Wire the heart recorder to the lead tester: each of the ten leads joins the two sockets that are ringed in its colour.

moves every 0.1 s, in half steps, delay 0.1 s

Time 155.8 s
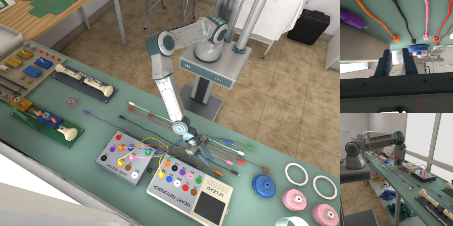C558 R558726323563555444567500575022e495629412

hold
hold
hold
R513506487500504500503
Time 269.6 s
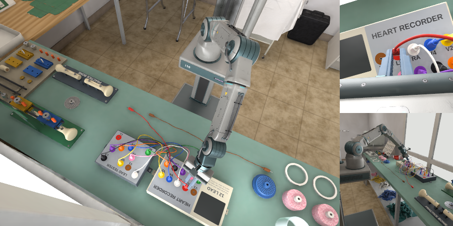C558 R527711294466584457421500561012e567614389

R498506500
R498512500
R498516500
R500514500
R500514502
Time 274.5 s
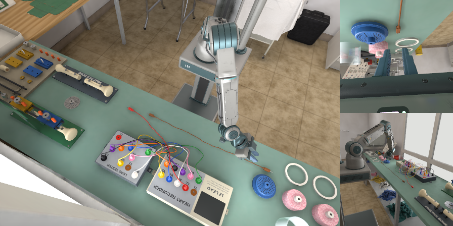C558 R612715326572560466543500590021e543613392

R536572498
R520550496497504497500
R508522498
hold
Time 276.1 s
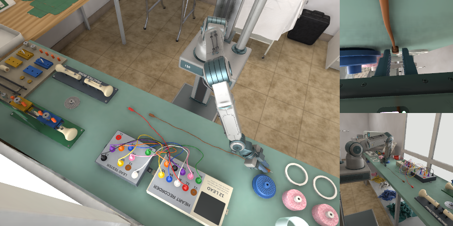C558 R630735319575554462546500589021e550635383

R502502498500500500479
R502502500
hold
hold
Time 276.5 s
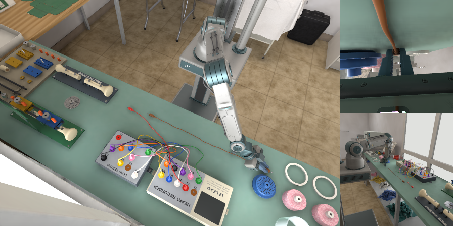C558 R630735319575554462546500589012e550635383

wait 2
R498474500
R494442499501500504500
R478412493505494511500
R459404489510486518500
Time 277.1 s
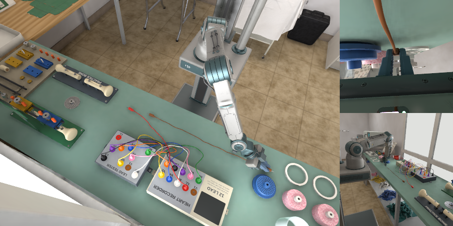C558 R629727319574556462545500589012e551625386

R443414482513478530500
R432430480515474540500
R425442478516472544500
R419452477514472546500
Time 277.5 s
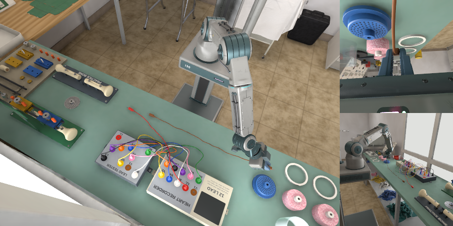C558 R617710315564574479531501595012e567609392

R415460476510472547500
R414464474508472547500
R412468474507472548500
R412474472504472546500
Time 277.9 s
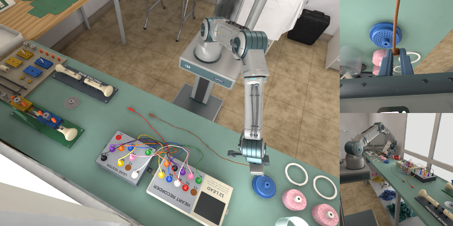C558 R602702310543590494513501599012e573610392

R412476472502472547500
R412480472500472545500
R412482472496472546500
R410486473494472546500
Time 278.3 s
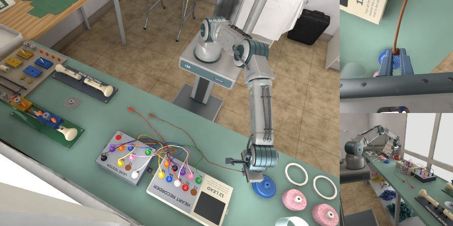C558 R581696303507600501491500600012e577619389

R410488473492472545500
R410492471490470545500
R410498471487470544500
R407504469485472542500
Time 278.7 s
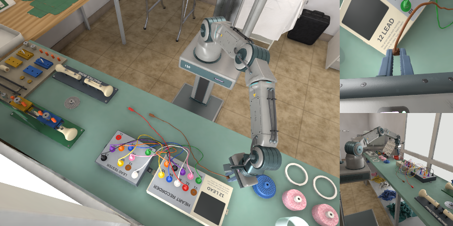C558 R562694298475596492470500595012e579621389

R403514468484476538500
R399528469485478532500
R412554472490486521500
R434570480494494510500
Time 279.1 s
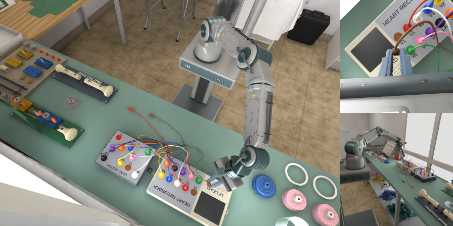C558 R542698291454586477454500589012e579624387

R465570489
R487554497
R498530500
hold
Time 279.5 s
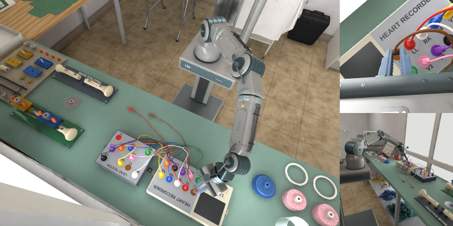C558 R536710289452584475453500588012e577630385

hold
hold
R502506502
R502512502
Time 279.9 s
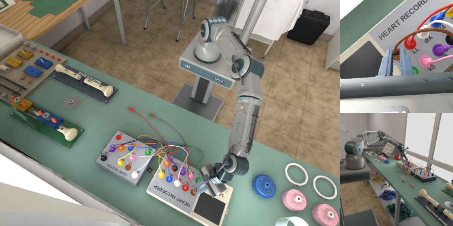C558 R536712289452584475453500588012e577631385

R502516502
R500516500
R500516500
R498514500
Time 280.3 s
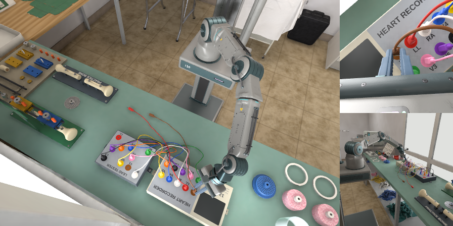C558 R536715289452584475453500588012e577633384

hold
hold
hold
R500518500
R500528500
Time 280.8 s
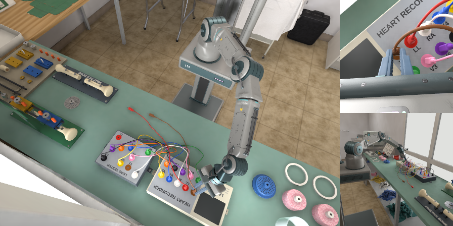C558 R536715289452584475453500588012e578634384

R500532500
R498534500
R498534500
hold
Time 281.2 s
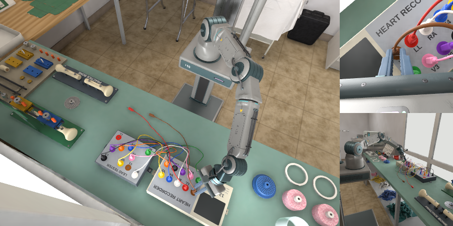C558 R536717289451583474453500588012e578635384

R498512500
R498500500
R498498500
hold
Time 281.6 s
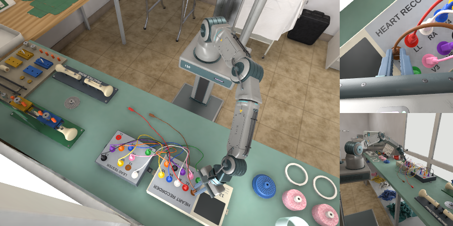C558 R536717289452584474453500588012e578634384

hold
R500496500
hold
hold
R500496500500500500510
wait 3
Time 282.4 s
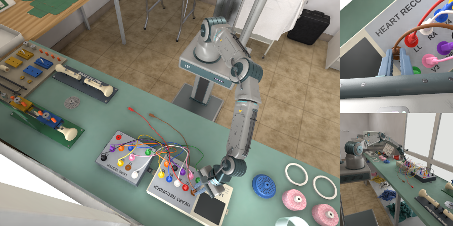C558 R536717289453584475453500589012e577635384

hold
hold
R505488505
R515460513
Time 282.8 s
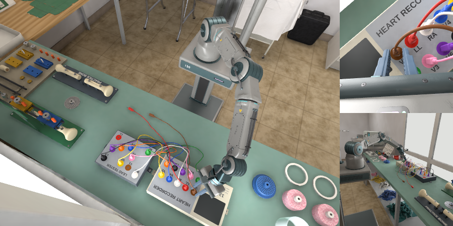C558 R536716289453584475453500589022e578633384

R517428531502496498500
R507410558503490495500e522384544
R487416579508480488500
R469440589514470480500
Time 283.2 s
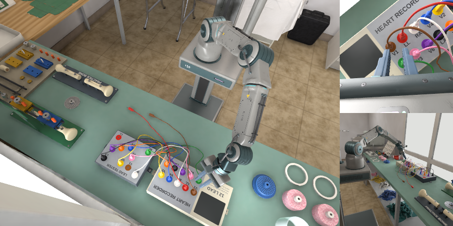C558 R538700300458587473447500585022e580611393

R456468588519460475500
R455484582523454474500
R455488575525452476500
R454492572528452477500
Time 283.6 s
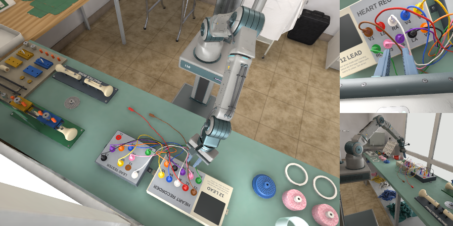C558 R528695317481596478423500564022e559593403

R453498572528452479500
R451504572531454481500
R450504571531454485500
R450506569532452489500
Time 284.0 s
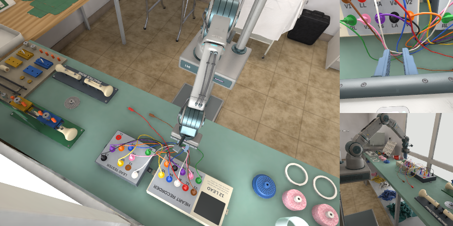C558 R520694331497600493408500538022e545591407

R450508569533452491500
R448510569536454494500
R448512569534454498500
R450514569535452500500
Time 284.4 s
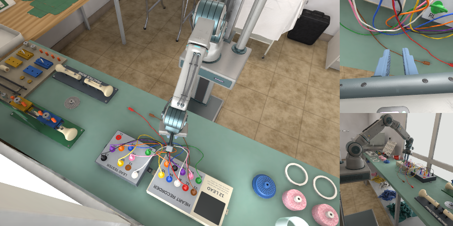C558 R509696345500599517400500504022e535594407

R448514569533452503500
R447516567534454507500
R447518567533454509500
R449520565532452513500
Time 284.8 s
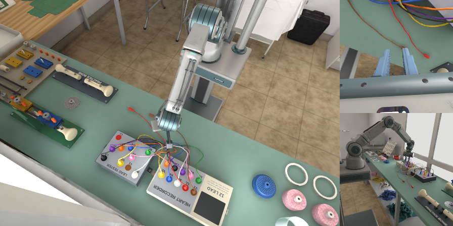C558 R498700359488592538405500470022e532597405

R446522563530452516500
R446522563529452518500
R446526563527454521500
R448528561526454523500
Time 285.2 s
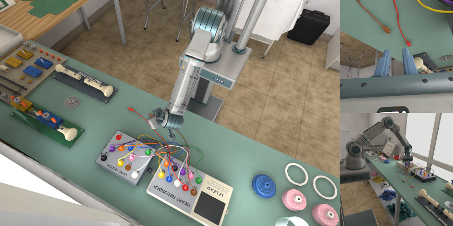C558 R487705373463579549421500439022e535599403

R446532561524454523500
R444538564520454526500
R443552564516458525500
R442568560511466520500
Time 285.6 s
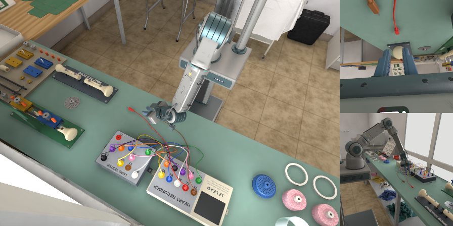C558 R475712386434562543445500416022e541601399

R449574548507478513500
R466568530
R483548514
R493522506
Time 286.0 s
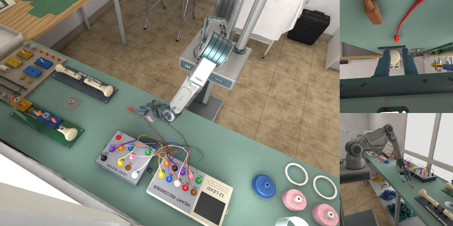C558 R466727395425554537456501410022e543616390

hold
R500500500
hold
R491502504500502500503
